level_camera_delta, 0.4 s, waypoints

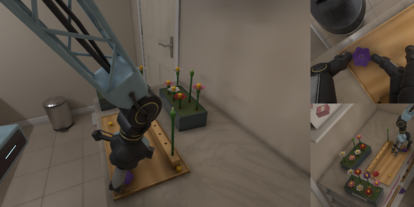R -116 444 328, -25 97 8, 25 -1 97, 47, tips 0 -37 175, 30 108 170, 0 33 177, -30 107 169. Camera 479, -3 51 86, 100 5 0

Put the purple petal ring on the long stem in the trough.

R516445526500507500485t500504499i500498502m500495499r500493504
